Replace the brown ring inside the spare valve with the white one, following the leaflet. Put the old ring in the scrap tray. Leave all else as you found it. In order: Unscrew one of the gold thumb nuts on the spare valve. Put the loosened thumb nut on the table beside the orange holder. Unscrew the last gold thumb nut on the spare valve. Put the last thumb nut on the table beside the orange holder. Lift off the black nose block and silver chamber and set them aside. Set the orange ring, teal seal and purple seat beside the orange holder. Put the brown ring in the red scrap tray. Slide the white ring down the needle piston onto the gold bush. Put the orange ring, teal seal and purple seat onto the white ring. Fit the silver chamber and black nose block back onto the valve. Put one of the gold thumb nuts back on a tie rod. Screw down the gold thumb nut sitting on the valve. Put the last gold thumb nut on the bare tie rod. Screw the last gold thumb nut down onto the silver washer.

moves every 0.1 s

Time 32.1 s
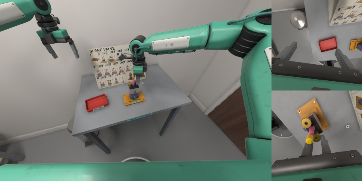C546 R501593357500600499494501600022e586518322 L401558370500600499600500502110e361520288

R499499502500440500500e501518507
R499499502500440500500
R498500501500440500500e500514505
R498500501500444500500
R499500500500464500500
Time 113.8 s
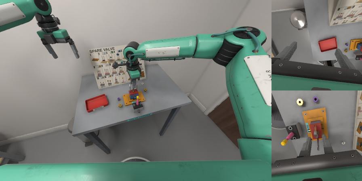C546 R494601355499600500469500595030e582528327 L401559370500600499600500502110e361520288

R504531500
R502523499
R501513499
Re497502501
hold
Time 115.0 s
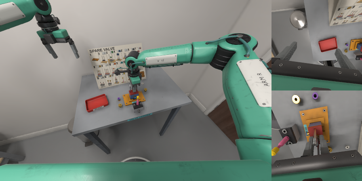C546 R494610355500600500469500595017e582533328 L401558370500600499600500502110e361520288

hold
R501494499
R501486499
R501479499
R501474498
R498468498
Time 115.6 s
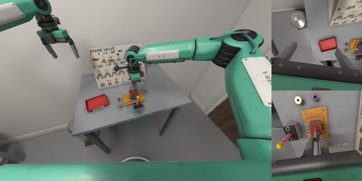C546 R494602355500600500469500595017e583529327 L401558370500600499600500502110e361520288

R495463498
R483467495e483483498
R468477492
R457492491
R453507490
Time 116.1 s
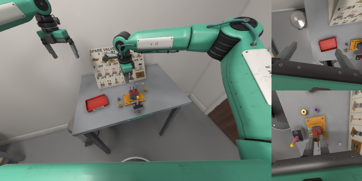C546 R481589353500600500469500595017e571522327 L401558370500600499600500502110e361520288

R453517490
R454521490
R454522490
R453522490
R454523490e452516497
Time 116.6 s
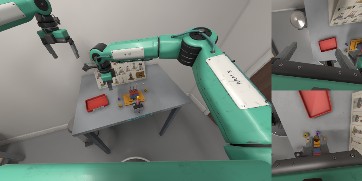C546 R456600347500600499469501595017e547530329 L401559370500600499600500502110e361520288

R456526490e453519495
R461529491e458522494
R467533493
R478530495500500501500
R490524497
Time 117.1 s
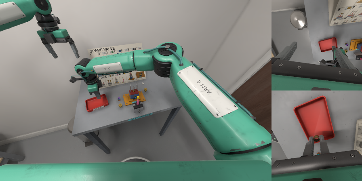C546 R437616343500600499469501595017e527540326 L402558370500600499600500502110e362520288

R498514499
hold
hold
hold
R501506499
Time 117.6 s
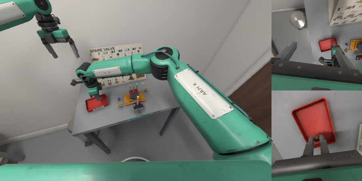C546 R435619343500600499469501595017e525542326 L402558370500600499600500502110e362520288

R501514499
R502519499
R502520499
R501515499
R501509499
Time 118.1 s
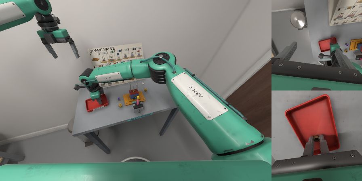C546 R436629343500600499469501595017e525548326 L402558370500600499600500502110e362520288

hold
R501500499
hold
hold
R501499499500500500515
hold
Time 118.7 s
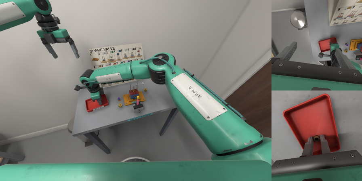C546 R436630343500600499469501595032e525548326 L402558370500600499600500502110e362520288

hold
hold
R501497499
R502490499
R505481501
R516473509
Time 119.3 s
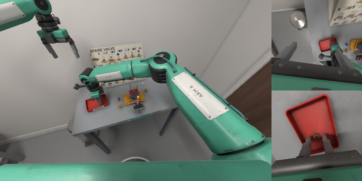C546 R436626344500600499469501595032e526546326 L402558370500600499600500502110e362520288

R529471518
R540477525
R545485528
R547491530
R548494531
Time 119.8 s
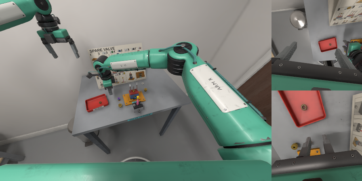C546 R456616357499600499469501595032e544540331 L402558370500600499600500502110e361520288

R548495531e533497504
R548495530
R548495530
R548496530
R548496531
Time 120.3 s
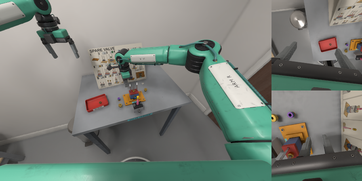C546 R481614374499600499469501595032e563539332 L401558370500600499600500502110e361520288

R548496531
R548497530
R547499530
R544507528
R539514525
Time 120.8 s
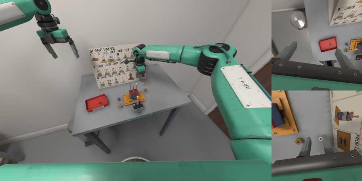C546 R505614391499600499469501595032e576542331 L401558370500600499600500502110e361520288

R526519516
R513517506
R504510501
hold
hold
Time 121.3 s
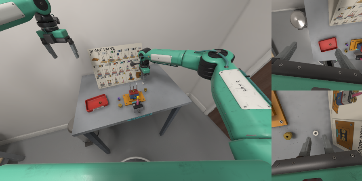C546 R512621396499600499469501595032e578546331 L401558370500600499600500502110e361520288

hold
R501504497500499499500
R501510496
R500515497e495506501
R500516498
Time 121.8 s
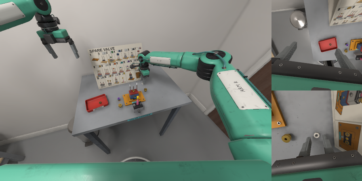C546 R512627395500600499469501595032e578548332 L401559370500600499600500502110e361520288

R501515498
R501512498
R501506499
hold
hold
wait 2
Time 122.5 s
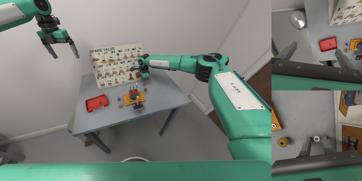C546 R512631395500600499469501595032e577551332 L401559370500600499600500502110e361520288

R501499499501500500481
hold
hold
hold
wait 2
R501497499
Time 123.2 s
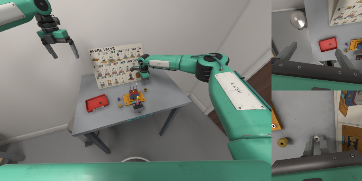C546 R512631395501600500469500595017e577550332 L401559370500600499600500502110e361520288

R500491498
R499482496
R497470490
R494461482
R490458474
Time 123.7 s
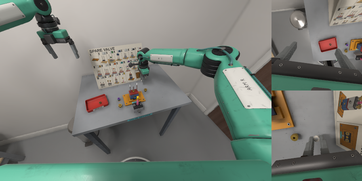C546 R510617390500600500469500595017e580543331 L401559370500600499600500502110e361520288

R487460468499501500500
R485462465
R485464463
R484465462e501476493
R484467462e499477493
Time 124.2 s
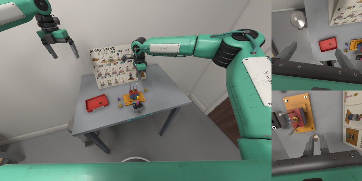C546 R502597371501600500469500595017e583529327 L401558370500600499600500502110e361520288

R483470460e498480494
R483477461e498484495
R486495468500500501500
R491513477
R496520487
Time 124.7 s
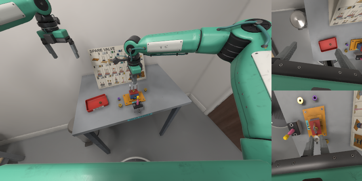C546 R495594355500600500469500595017e582523326 L401558370500600499600500502110e361520288

R500517495
R501510498
hold
hold
hold
hold
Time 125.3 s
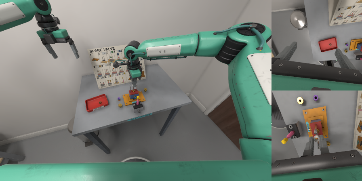C546 R494598355500600500469500595017e582525326 L401558370500600499600500502110e361520288

R501501500
R500504500
R500505499
R501505499
R501505499
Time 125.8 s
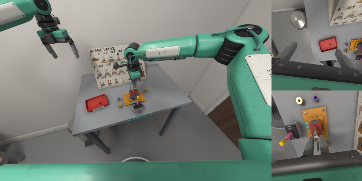C546 R494601355500600500469500595017e582526327 L401558370500600499600500502110e361520288

R501505499
R501504499
R501504499
R501505499
R501505498
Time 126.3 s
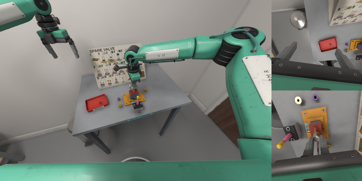C546 R494603355500600499469500595017e582528327 L401558370500600499600500502110e361520288

R501505499
R501504499
R501504499
R501504499
R501505499
